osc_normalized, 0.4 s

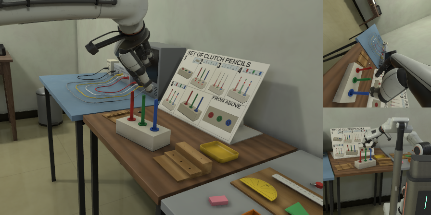R 474 303 198, 50 12 -86, -12 99 7, 23, tips 21 36 176, 22 98 178, 9 62 105, -14 57 94, -31 55 85. Camera 249 -454 388, 34 89 -32, 94 -34 6

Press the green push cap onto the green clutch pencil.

[-0.093, -0.316, 0.169, 0.000, 0.000, 0.000, 0.66, 0.000, 0.000, 0.000, 0.000, 0.000, 0.000, 0.000, 0.000, 0.000, 0.000, 0.000, 0.000, 0.000, 0.000, 0.000]
